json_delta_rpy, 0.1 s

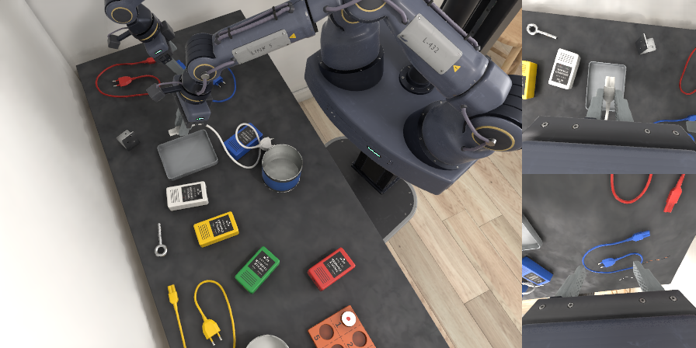R 376 -479 125, -33 11 -94, -33 -94 0, 80. L 491 -279 151, 34 -16 -93, -29 -96 6, 18. Base. Camera 653 208 912, -27 -32 -91, -76 65 0

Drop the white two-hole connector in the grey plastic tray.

{"left": {"position": {"x": 5.0, "y": -1.6, "z": -20.4}, "rotation": {"roll": 1.3, "pitch": -0.2, "yaw": 0.2}, "grip": 0.00}}
